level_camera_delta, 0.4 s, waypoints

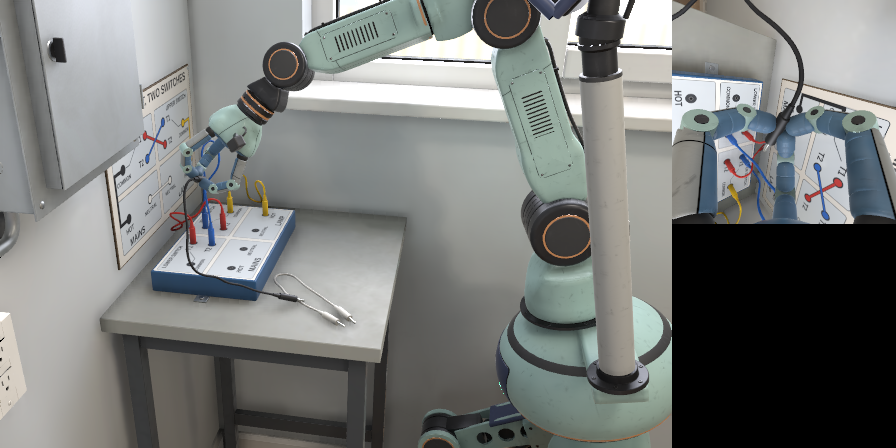R -236 446 1116, -65 75 -13, -71 -54 45, 8, tips 0 -16 131, 10 5 130, -6 5 131. Base. Camera 1465, 1 43 90, 100 -1 0

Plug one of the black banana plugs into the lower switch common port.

R464566510456533506492t500511492i500494498m502490495
